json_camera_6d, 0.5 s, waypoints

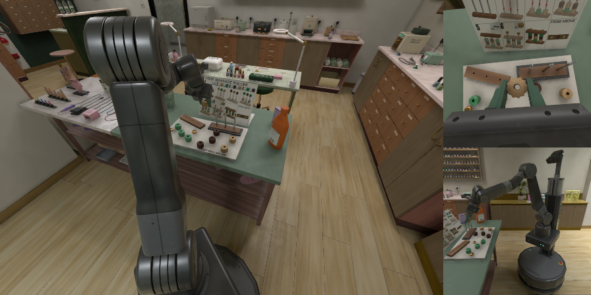R -79 -218 824, 17 32 93, 94 24 -26, 34. Base. Head -32 43. Camera 594, 0 -73 -68
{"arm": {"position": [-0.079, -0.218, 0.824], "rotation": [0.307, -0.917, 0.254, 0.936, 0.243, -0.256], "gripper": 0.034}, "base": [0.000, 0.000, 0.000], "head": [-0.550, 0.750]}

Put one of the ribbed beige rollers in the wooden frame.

{"arm": {"position": [-0.027, -0.234, 0.853], "rotation": [0.307, -0.918, 0.250, 0.935, 0.242, -0.258], "gripper": 0.000}, "base": [0.000, 0.000, 0.000], "head": [-0.548, 0.751]}
